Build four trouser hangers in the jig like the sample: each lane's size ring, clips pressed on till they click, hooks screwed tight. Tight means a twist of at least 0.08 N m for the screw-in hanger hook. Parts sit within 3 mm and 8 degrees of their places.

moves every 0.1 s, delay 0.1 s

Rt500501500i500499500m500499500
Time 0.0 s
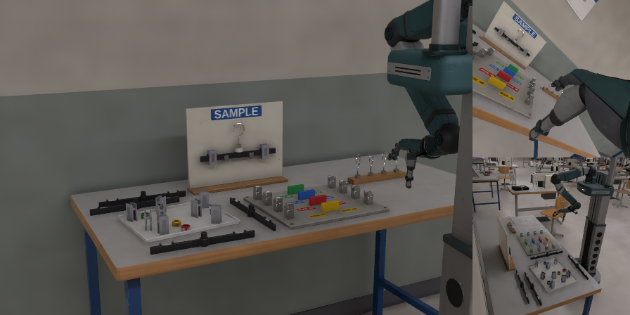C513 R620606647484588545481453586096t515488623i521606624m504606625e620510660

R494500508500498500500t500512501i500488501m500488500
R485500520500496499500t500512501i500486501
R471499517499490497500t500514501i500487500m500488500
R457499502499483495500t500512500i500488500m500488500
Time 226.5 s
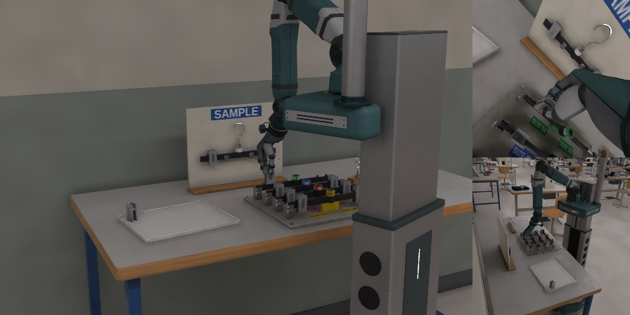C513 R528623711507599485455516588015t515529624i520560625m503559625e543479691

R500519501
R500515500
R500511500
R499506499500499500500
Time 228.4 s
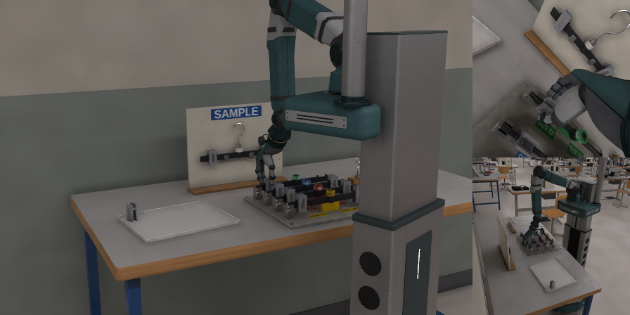C513 R527631711507599485454516587044t515517624i521576625m504576625e541486694

hold
R500495500
R500486500
R499481502502500501500
R498482505504500502500
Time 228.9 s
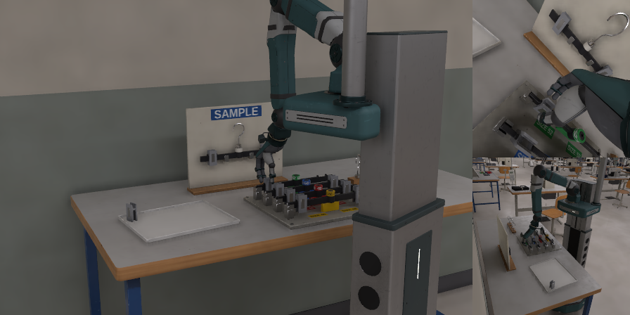C513 R527627711507599486454516587044t515517624i521576625m504576625e542481692

R497487510507500504500
R495494514510500505500
R496502512509500504500
R498507506505500502500
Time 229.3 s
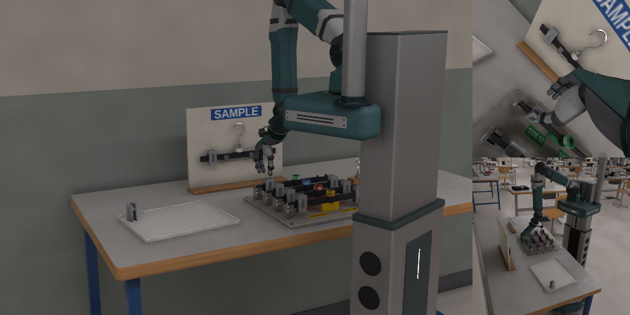C513 R525623716501600497453503588044t515517624i521576625m504576625e542482692

R499509501
R500509500
R500509500
R500508500
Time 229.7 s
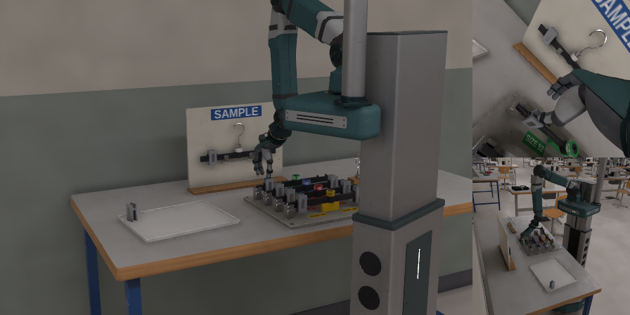C513 R525626717500600500453500588043t515518624i521576625m504576625e541485694

R500510500
R500512500
R500512499
R501511499t501499501
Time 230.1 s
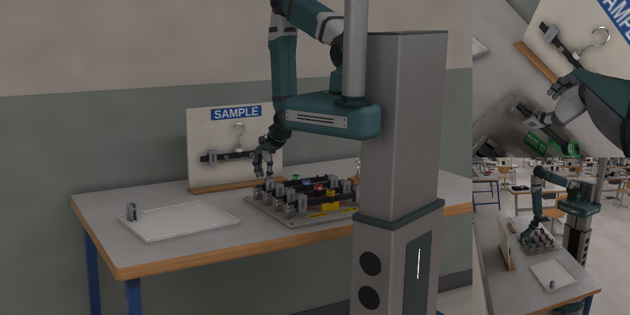C513 R525627718500600499453501588043t515518623i521576625m504576625e541486694

hold
Rt501498502
hold
R500511499
Rt500497502
R500508500
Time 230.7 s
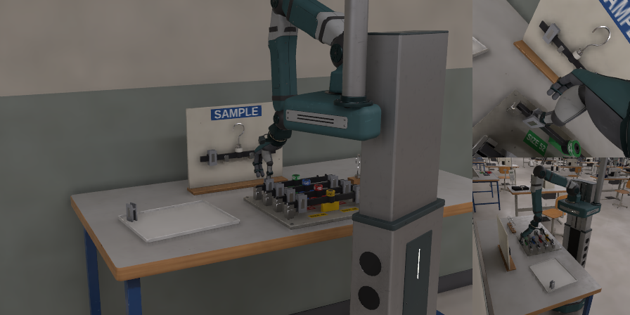C513 R525627717501600498454502589042t515519624i521576625m504576625e541486694

R500501500
R499492499502500501500t501496501
R497481497501500502500
R486479492496503504500t500497500
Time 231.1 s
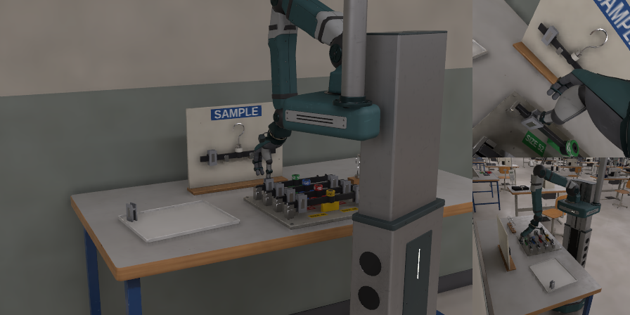C513 R524623717500600499454501589045t516516626i521576625m504576625e542482692

R468489484490507506500t500501499
R456498479486509507500
R451501477484511507500
R451501476484512506500
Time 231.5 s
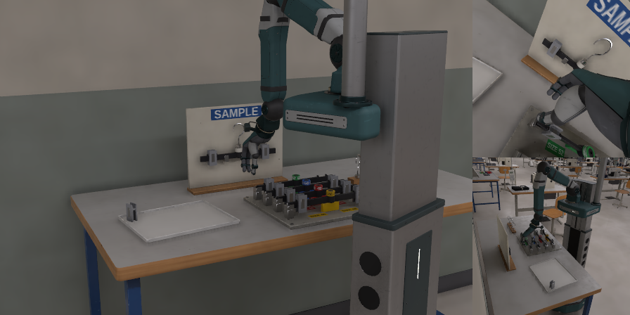C513 R507620709489598481465514593044t516517625i521576625m504576625e533478685

R451501475485513505500t499500500
R450501475485513503500
R450502475486513502500
R451502475486514501500
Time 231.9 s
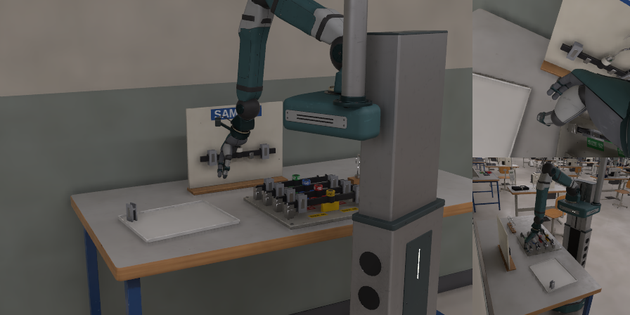C513 R485621698478590463482533593044t515517625i521576625m504576625e523480676

R451502475487515500500
R451501475488515498500
R451501474488516497500
R452502474489517497500
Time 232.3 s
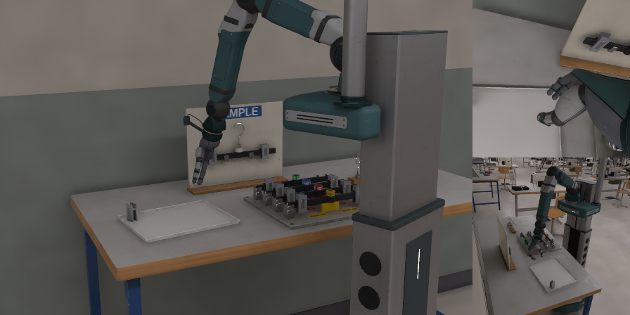C513 R464621687470583453504551586044t515517625i521576625m504576625e513484667

R452502474491517496500
R451501474491517495500
R451501474492518494500
R452501474494519494500
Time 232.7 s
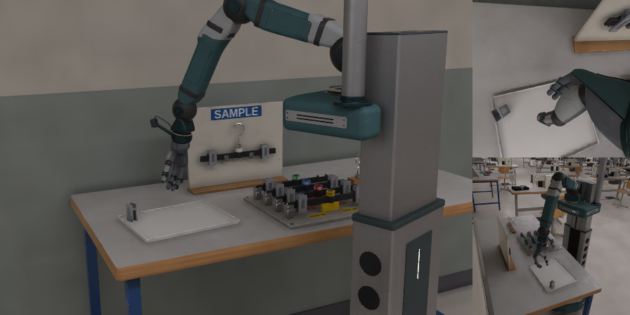C513 R442622676463579451530560574044t515517625i521576625m504576625e504492658

R452501474495519493500
R457501476496517493500
R465501481498514495500
R477500488499509497500
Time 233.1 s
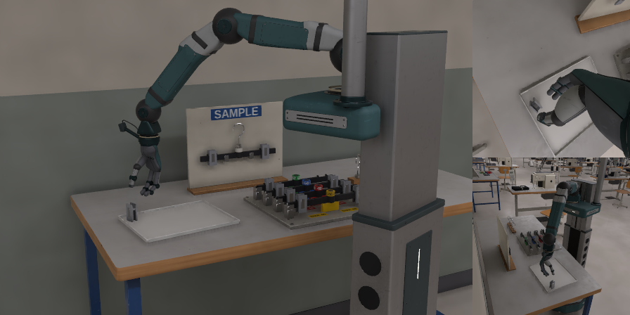C513 R423622666459580456553560559044t515517625i521576625m504576625e497506650

R490500495500504499500
hold
hold
R501500501500500500500
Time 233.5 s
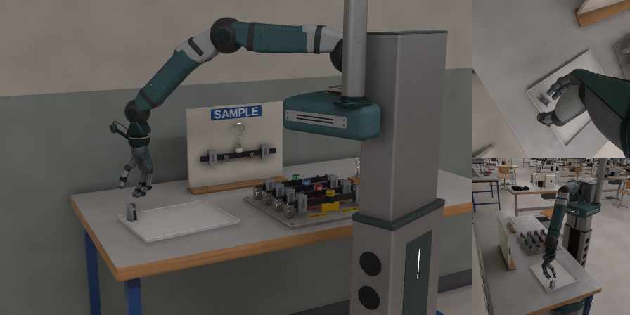C513 R421622665458580457556560557044t515517625i521576625m504576625e497509649

hold
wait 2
R502510496
R503521494
R502526496
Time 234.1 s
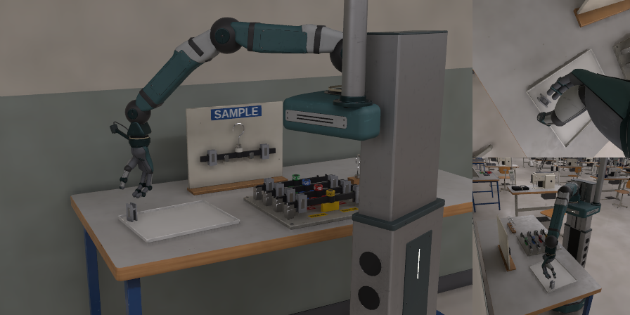C513 R421625664458580457556560557044t515517625i521576625m504576625e496512648

R500524499
R500520500
R501515500
R501508500
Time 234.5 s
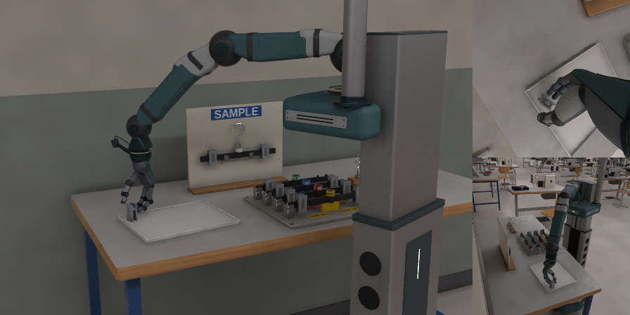C513 R421635663458580457556560557044t515517625i521576625m504576625e496520648

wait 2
R500500500
hold
Rt500506500i500496500m500495500
hold
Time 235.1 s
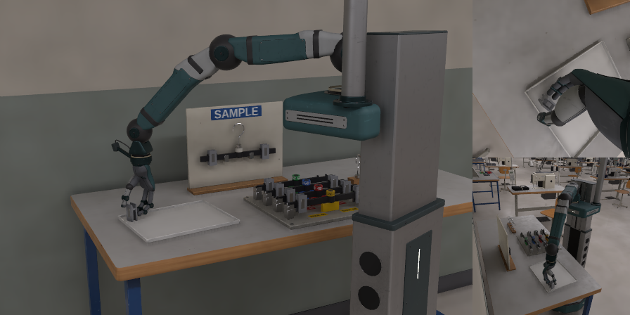C513 R421636663458580457556560557042t515518625i521575625m504575625e496521648

Rt500505500i500496500m500495500
Rt500505500i500496500m500495500
Rt500505500i500496500m500495500
Rt500505500i500496500m500495500
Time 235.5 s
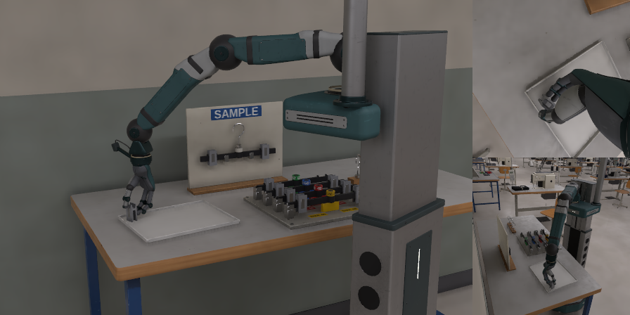C513 R421636663458580457556560557029t515525625i521569625m504568625e496521648

Rt500505500i500496500m500495500
Rt500505500i500496500m500495500
Rt500505500i500496500m500495500
Rt500500499i500495500m500497500
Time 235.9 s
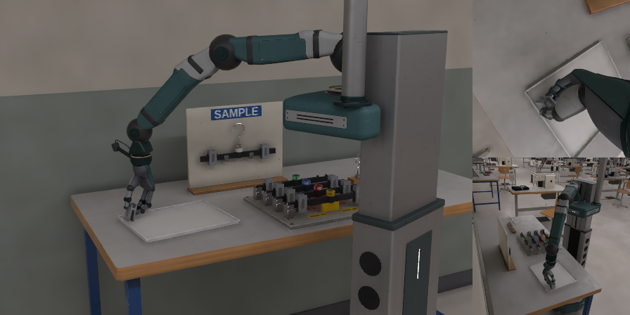C513 R421636663458580457556560557020t515529625i521565625m504563626e496521648

Rt500505498i500498499m500498499
Rt501513496i499494498m501497498
Rt502520494i499491497m501495497
Rt502520494i499489496m500493497
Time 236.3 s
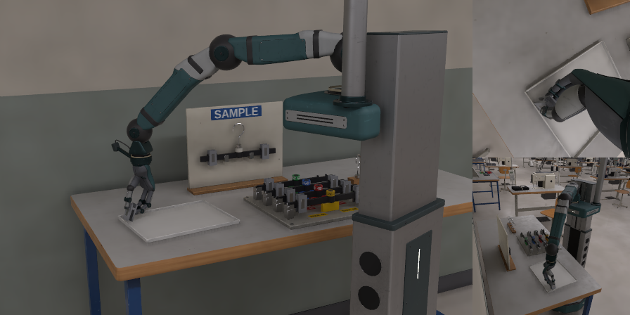C513 R421636663458580457556560557016t515532624i521564625m504563625e496521648

R500496500t501517494
R500488500i500488496
R500478500
R500471500t502516495
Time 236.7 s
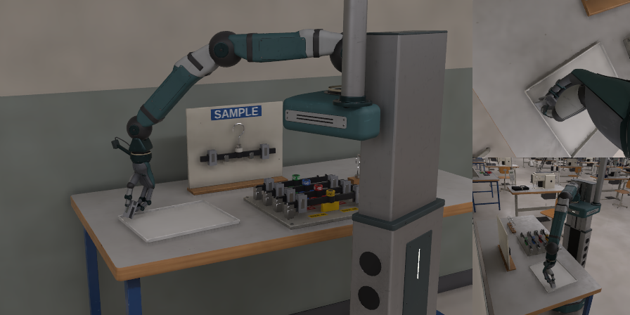C513 R421631663458580457556560557015t515533624i521564625m504563625e496516648

R505469503500495501500
R513472507501487503500
R522480511502480505500
R528490514503476505500
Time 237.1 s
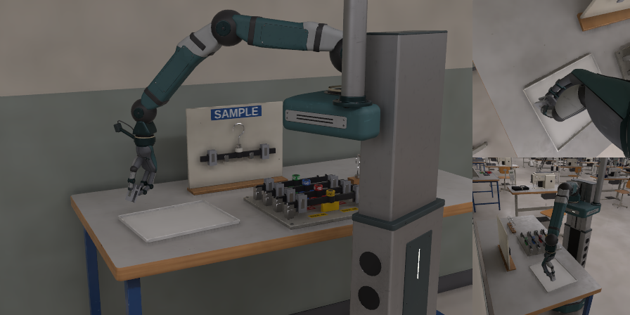C513 R427620666462579452542561567015t515533624i521564625m504562625e499500650

R530496516504473505500
R531497515506472505500
R531497515507472505500
R531497515508472505500
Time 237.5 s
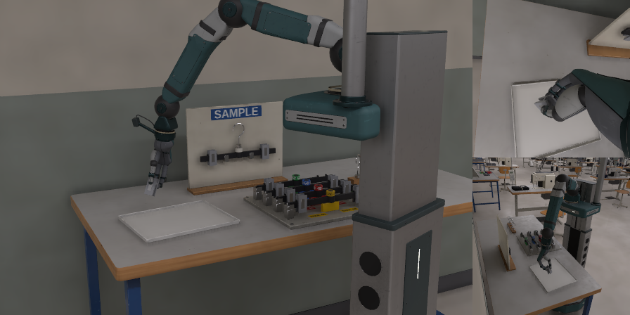C513 R441619672477581446506557582015t515533624i521564625m504562625e504490656

R531497514509472504500
R531497514509473503500
R531497514510473503500
R531497513511473502500
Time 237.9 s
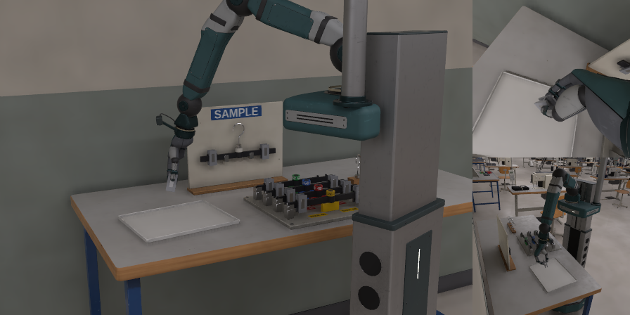C513 R455617678494588452468544584015t515533624i521564625m504562625e510483660

R531497513512473502500
R531497513513473501500
R531497512514473500500
R532498512515473499500
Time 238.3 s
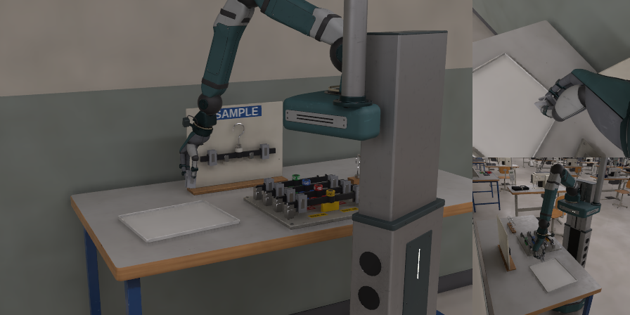C513 R469616684509595471435528571015t515533624i521564625m504562625e515477664

R532497512515474499500
R532498511516474498500
R529498510515477498500
R525499509513481497500
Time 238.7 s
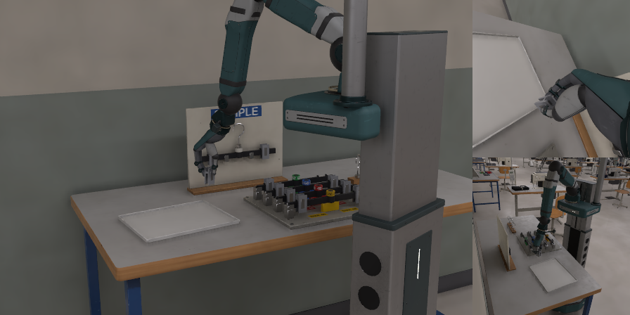C513 R483616689517599499413516547015t515533624i521564625m504562625e520474667

R517499507509487498500
R508499504505494499500
hold
hold
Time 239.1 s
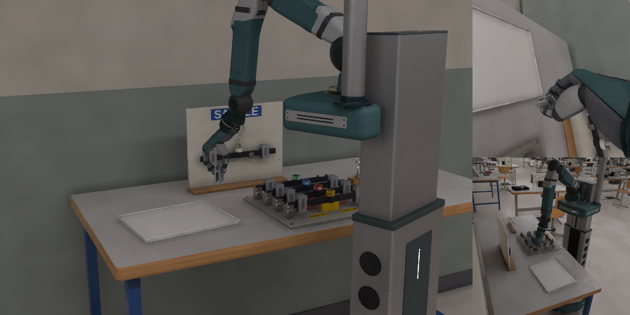C513 R488615692519598510408514537015t515533624i521564625m504562625e521473668

hold
B500500497
B499500490
B498500478
B497500466
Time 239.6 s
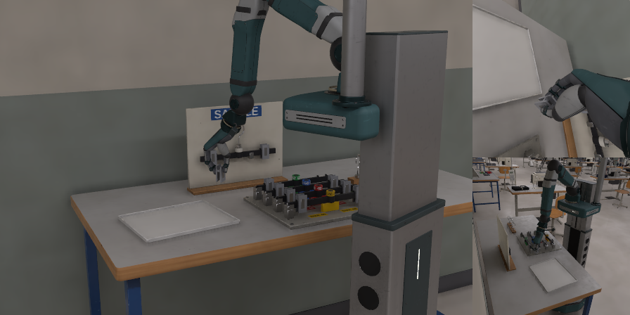C513 R490615695519598509409514540015t515533624i521564625m504562625e523473670

R501500500 B496500456
B496500447
B495500439
R500500501t501516495m501492496 B494500432
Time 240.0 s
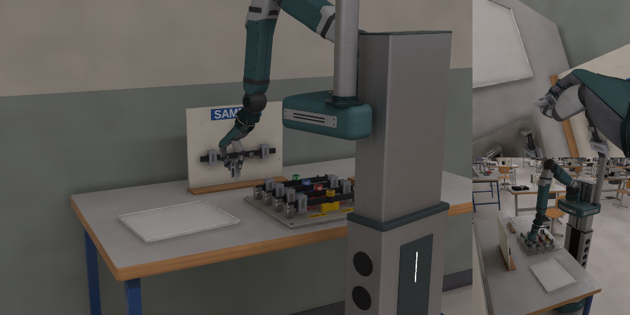C513 R505615707520598506417514554015t515533624i521564625m504562625e534473678

B493500427
R501500500 B493500423
B493501421
B493501422
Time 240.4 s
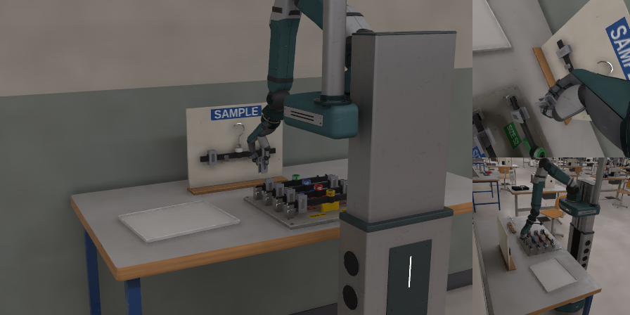C513 R531615722521598501431514571015t515532624i521564625m504562625e551473686

B493501424
B494500427
B494500432
B495500439
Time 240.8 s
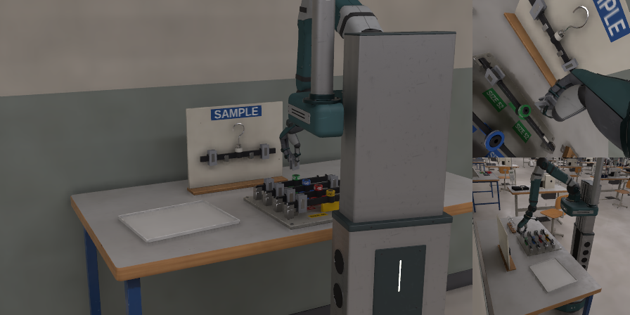C513 R557615730521598497449514585015t515532624i521564625m504562625e570473691

B495500447
B496500457
B497500467
R499500500 B498500478
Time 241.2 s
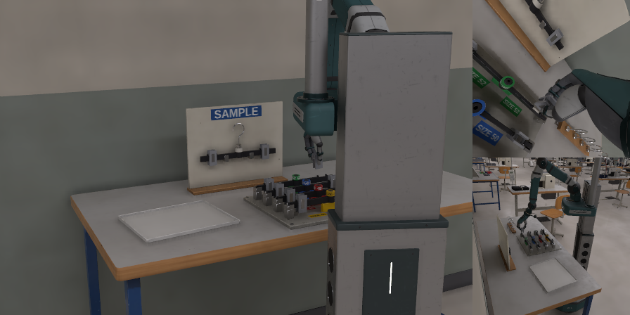C513 R574615731520598494461514591015t515532624i521564625m504562625e581473691

B499500489
hold
hold
R500500500 B500500500
hold
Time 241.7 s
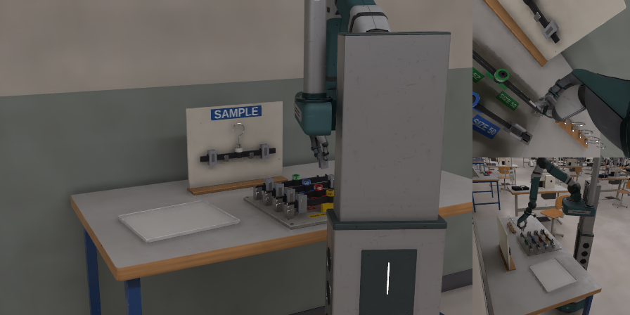C513 R577615732520598494462514592015t515532624i521564625m504562625e583473691

hold
hold
hold
R500500499
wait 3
R499502503496494497500
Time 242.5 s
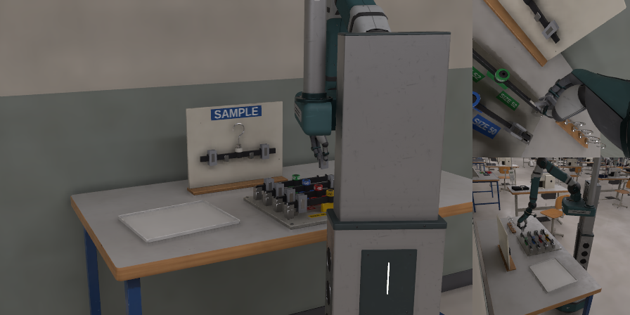C513 R577615731520598494462514592015t515532624i521564625m504562625e583473691

R497505505493489494500
R498511503494492495500
R499517501
R500520500
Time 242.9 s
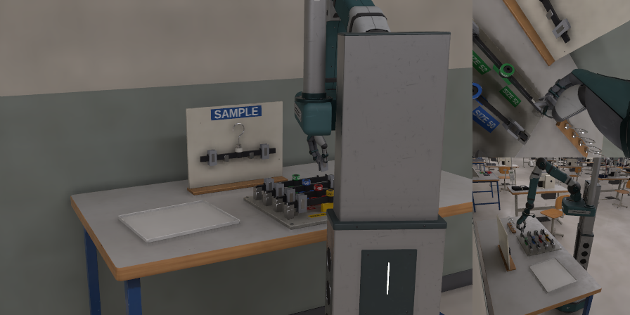C513 R576620733527596488454523586015t515532624i521564625m504562625e582477694

R500520500
R500519500
R499518500
R499515499
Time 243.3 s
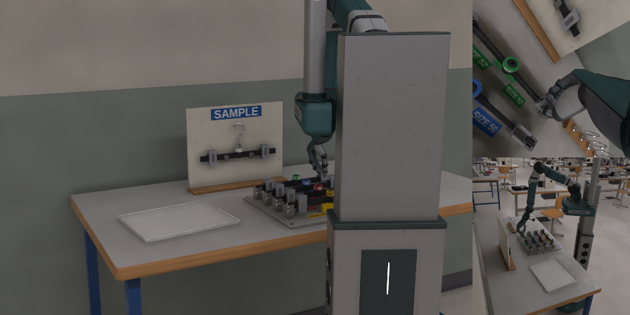C513 R576629733527596488454523586015t515532624i521564625m504562625e581485697

R499510499
R499505499
R498502499500499500500
R498500499
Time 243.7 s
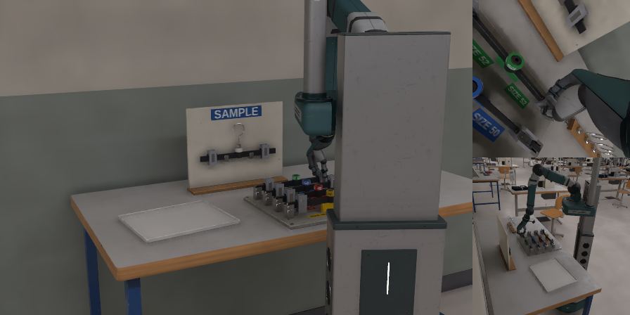C513 R576631732527596489454523586015t515532624i521563625m504562625e581487699

hold
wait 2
Rt503516495
hold
hold
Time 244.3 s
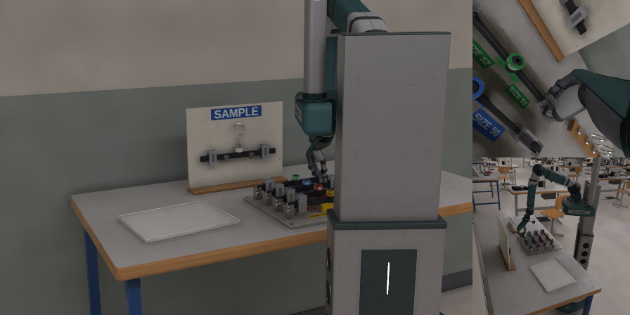C513 R575631732527596489454523586015t515532624i521563625m504562625e581487698

Rt501508498i500494499m500496499
Rt499500500i500499500m500500501
Rt500498500i500502500m500502500
Rt500496500i500504500m500504500
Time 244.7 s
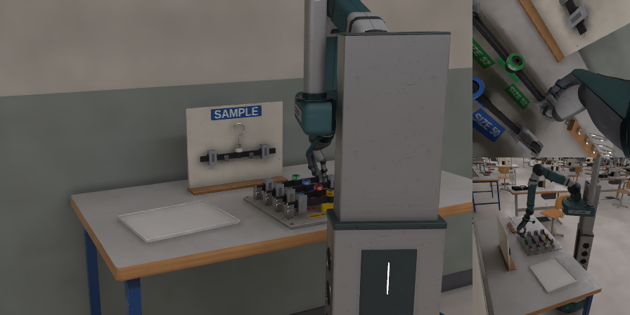C513 R575631732527596489454523586018t515531624i521564625m504563626e580487698

Rt500489500i500511500m500511499
Rt500488500i500513500m500512500
Ri500507500
hold
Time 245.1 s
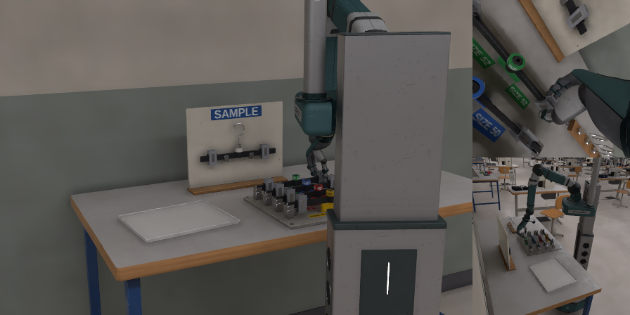C513 R575631732527596489454523585040t515520624i521576625m504574625e580487698

hold
hold
R500494500
R500485500
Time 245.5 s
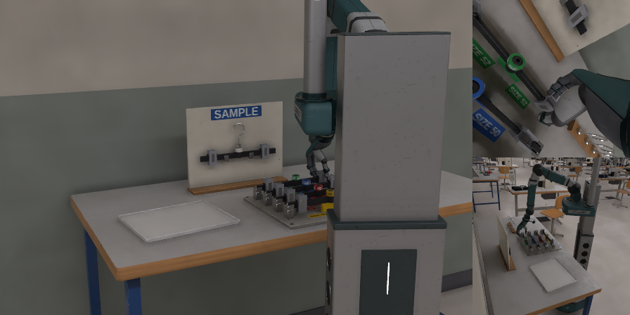C513 R575630732527596489454523585043t515518624i521576625m504576625e581486698

R500480502501503502500
R501480505503508504500
R502486509506514508500
R502494513508521512500
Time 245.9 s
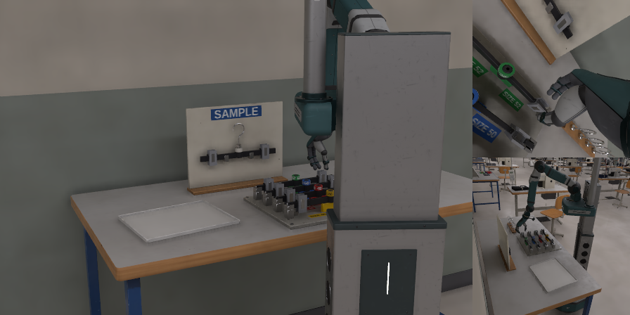C513 R575623734520598491463516591043t515518624i521576625m504576625e582480695

R502499515509523514500
R502501513508519513500
R502503508506512509500
R501507503503505504500
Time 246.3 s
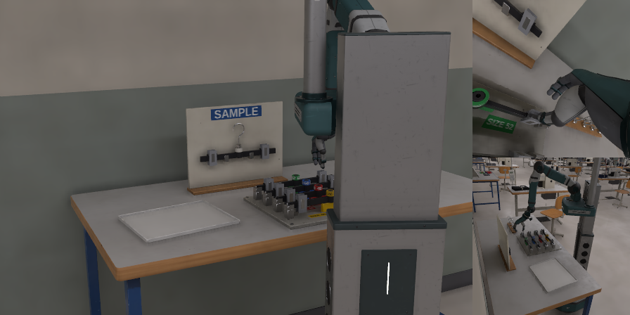C513 R575623740501600499488501599043t515518624i521576625m504576625e584483697

R501509500
R501509500500500500500
R500508500
R500508499
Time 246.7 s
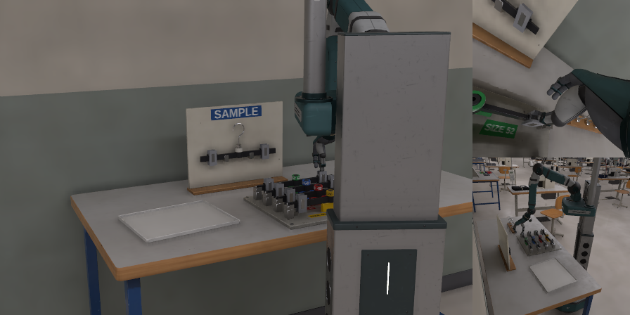C513 R575626740500600500490500599043t514518624i521576625m504576625e584487699

R500510499
R500512500
R500513500t502499501
hold
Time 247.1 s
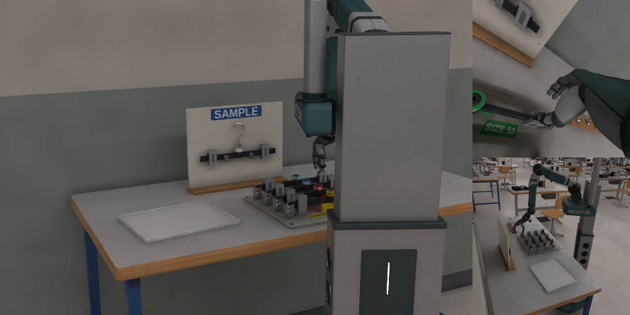C513 R575627740500600499490501599044t514517623i521576625m504576625e584487699

hold
hold
R500504498t501498501
R500497499t501507500i500495499m500497499
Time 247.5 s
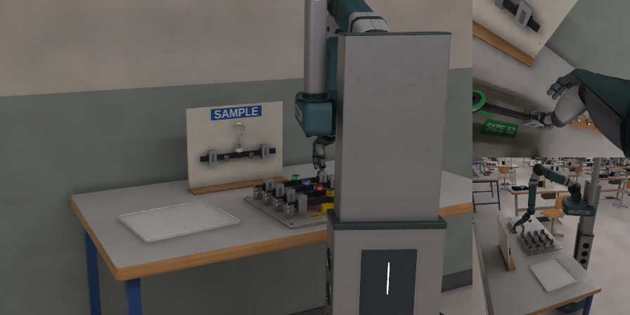C513 R576627740500600498490502599042t515519624i521576625m504576625e584487699

R502486501501499499500t501517497i499487498m500493498
R506476503499497497500t502528492i499481495m500490497
R517478510493491491500t502524493i499484496m500490498
R528486518487483485500t499485503i501510502m500504502
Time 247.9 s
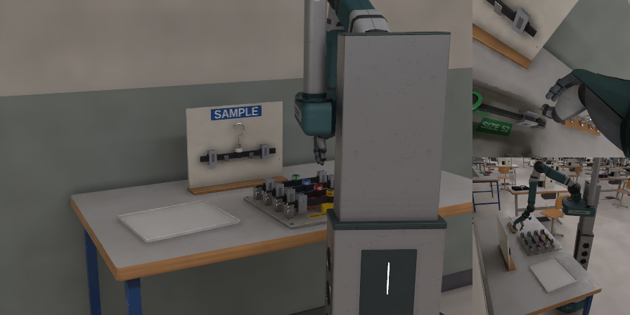C513 R579620742507600495483506598003t517544618i520558621m504566622e586480696

R534490523484479484500m500507503
R536492523483477485500t498480505i501513503
R536492522482476488500i500504501
R536492521482476490500
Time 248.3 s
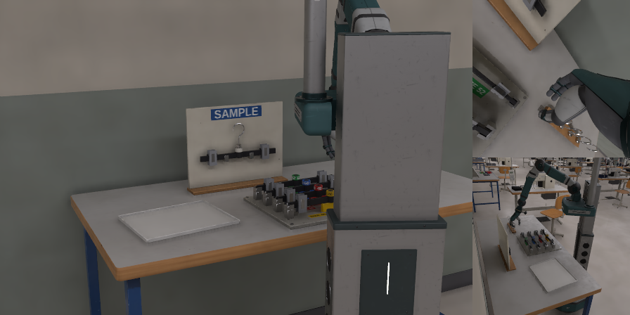C513 R595616751533592477457536582037t515521624i521573625m504573625e593481696

R537493521482475493500
R537494520482475495500
R532494517484478498500
R525495513488482500500
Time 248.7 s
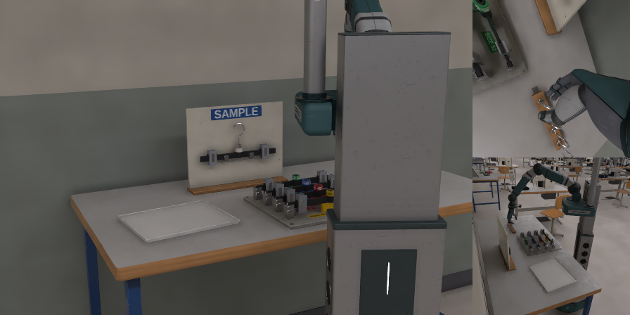C513 R611612759549581469436558550037t515521624i521573625m504573625e600491700

R514497507494490500500
R504499502498497500500
hold
R500500500500500500500
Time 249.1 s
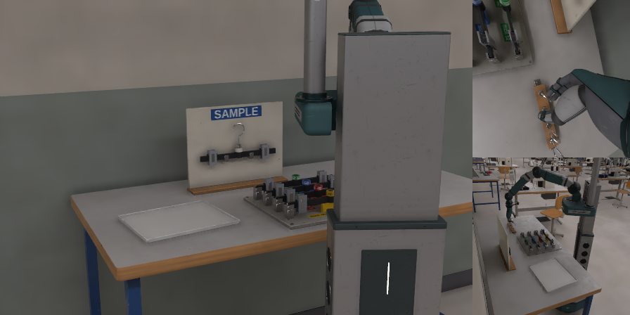C513 R615612761552580469431560540037t515521624i521573625m504573625e602495701

hold
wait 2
R499515500
R499529501500501500500
R500530501
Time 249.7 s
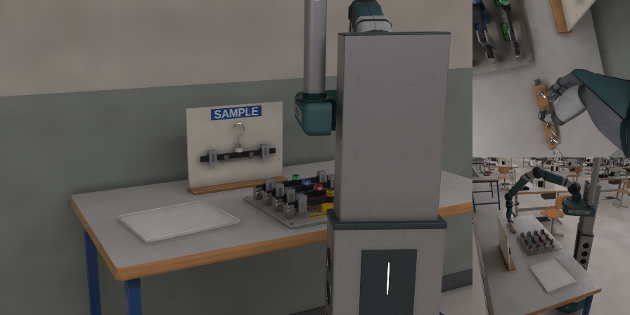C513 R615616760552580469431560541037t515521624i521573625m504573625e602500703

R500521500
R500511499
hold
hold
